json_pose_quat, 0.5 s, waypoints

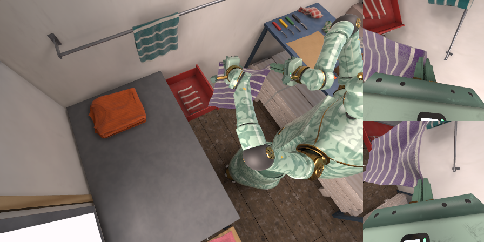R 415 -31 1305, 82 -22 -53, 51 -13 85, 3. L 594 99 1297, 62 -58 -53, 39 -36 85, 3. Base. Camera 364 668 1996, 24 -28 -93, -74 -68 1
{"right": {"position": [0.415, -0.031, 1.305], "rotation": [0.385, 0.692, 0.534, 0.295], "gripper": 0.003}, "left": {"position": [0.594, 0.099, 1.297], "rotation": [0.443, 0.802, 0.351, 0.191], "gripper": 0.003}, "base": [0.000, 0.000, 0.000]}

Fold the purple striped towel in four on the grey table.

{"right": {"position": [0.415, -0.030, 1.305], "rotation": [0.385, 0.692, 0.535, 0.295], "gripper": 0.000}, "left": {"position": [0.594, 0.100, 1.297], "gripper": 0.002}, "base": [0.005, 0.001, 0.010]}
